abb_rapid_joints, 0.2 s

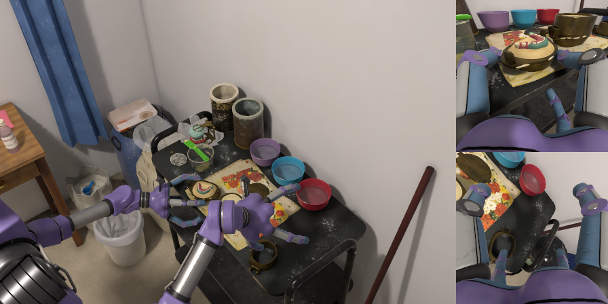R joints 11 14 110 31 -88 128, 698 -350 965, 74 -10 -67, -14 -99 0, 195, tips 0 -110 179, 110 0 179, 0 109 179, -111 0 178. L joints 10 -7 64 99 -47 43, 696 8 767, 71 -68 -17, -40 -60 69, 111, tips 0 69 179, 68 -2 179, 0 -62 178, -62 0 178. Camera -30 -912 2176, 49 51 -71, 67 -74 -6
T_ROB_R: MoveAbsJ [11.4,13.9,109.8,31.3,-87.5,127.7], vmax, fine, tool0;
T_ROB_R: g_MoveTo 195.4;
T_ROB_R: Set_thumb [0.0,-109.8,178.8];
T_ROB_R: Set_index [109.9,0.0,178.7];
T_ROB_R: Set_middle [0.4,109.3,178.9];
T_ROB_R: Set_ring [-110.6,0.1,178.3];
T_ROB_L: MoveAbsJ [9.6,-6.8,63.8,99.1,-46.5,43.3], vmax, fine, tool0;
T_ROB_L: g_MoveTo 111.1;
T_ROB_L: Set_thumb [0.0,68.8,179.0];
T_ROB_L: Set_index [67.8,-2.5,179.1];
T_ROB_L: Set_middle [0.0,-61.9,178.4];
T_ROB_L: Set_ring [-61.9,0.0,178.4];

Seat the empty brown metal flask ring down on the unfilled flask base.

T_ROB_R: MoveAbsJ [11.9,13.7,109.5,31.8,-89.1,125.3], vmax, fine, tool0;
T_ROB_R: g_MoveTo 177.9;
T_ROB_R: Set_thumb [0.0,-97.8,178.8];
T_ROB_R: Set_index [97.9,0.0,178.7];
T_ROB_R: Set_middle [0.4,97.3,178.9];
T_ROB_R: Set_ring [-97.6,0.1,179.3];
T_ROB_L: MoveAbsJ [9.7,-6.8,63.7,99.0,-46.5,43.6], vmax, fine, tool0;
T_ROB_L: g_MoveTo 107.9;
T_ROB_L: Set_thumb [0.0,65.6,178.9];
T_ROB_L: Set_index [62.8,-0.5,179.0];
T_ROB_L: Set_middle [0.0,-61.5,178.4];
T_ROB_L: Set_ring [-61.5,0.0,178.4];
